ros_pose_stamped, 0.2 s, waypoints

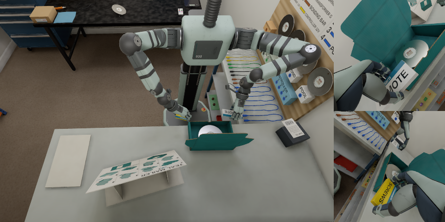R 397 -134 984, -9 2 -100, 27 96 0, 65, tips 13 4 105, 18 81 106, 3 82 105, -11 81 102. L 390 163 985, 0 -10 -99, -99 13 -1, 43, tips 12 -10 104, 17 -65 105, 4 -66 105, -10 -66 102. Base. Camera 886 -222 1874, -50 0 -86, 0 100 0
right_pose: {position: {x: 0.3971, y: -0.1336, z: 0.9844}, orientation: {x: -0.136, y: -0.990, z: -0.004, w: 0.044}}
right_gripper: {position: 0.0650}
right_thumb: {thumb_x: 0.0130, thumb_y: 0.0040, thumb_z: 0.1047}
right_index: {index_x: 0.0177, index_y: 0.0812, index_z: 0.1056}
right_middle: {middle_x: 0.0034, middle_y: 0.0819, middle_z: 0.1051}
right_ring: {ring_x: -0.0108, ring_y: 0.0810, ring_z: 0.1025}
left_pose: {position: {x: 0.3901, y: 0.1626, z: 0.9849}, orientation: {x: 0.658, y: -0.752, z: 0.036, w: 0.035}}
left_gripper: {position: 0.0425}
left_thumb: {thumb_x: 0.0124, thumb_y: -0.0103, thumb_z: 0.1045}
left_index: {index_x: 0.0172, index_y: -0.0653, index_z: 0.1050}
left_middle: {middle_x: 0.0038, middle_y: -0.0656, middle_z: 0.1050}
left_ring: {ring_x: -0.0105, ring_y: -0.0659, ring_z: 0.1022}
base: {forward: 0.0000, left: 0.0000, turn_left: 0.000}

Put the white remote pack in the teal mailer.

right_pose: {position: {x: 0.4259, y: -0.0226, z: 0.9790}, orientation: {x: -0.050, y: -0.999, z: 0.000, w: 0.017}}
right_gripper: {position: 0.0514}
right_thumb: {thumb_x: 0.0126, thumb_y: 0.0260, thumb_z: 0.1028}
right_index: {index_x: 0.0168, index_y: 0.0686, index_z: 0.1075}
right_middle: {middle_x: 0.0035, middle_y: 0.0779, middle_z: 0.1052}
right_ring: {ring_x: -0.0100, ring_y: 0.0759, ring_z: 0.1032}
left_pose: {position: {x: 0.3904, y: 0.1627, z: 0.9848}, orientation: {x: 0.659, y: -0.750, z: 0.037, w: 0.036}}
left_gripper: {position: 0.0279}
left_thumb: {thumb_x: 0.0137, thumb_y: -0.0323, thumb_z: 0.1007}
left_index: {index_x: 0.0176, index_y: -0.0524, index_z: 0.1034}
left_middle: {middle_x: 0.0033, middle_y: -0.0590, middle_z: 0.1040}
left_ring: {ring_x: -0.0101, ring_y: -0.0637, ring_z: 0.1023}
base: {forward: 0.0000, left: 0.0006, turn_left: 0.000}
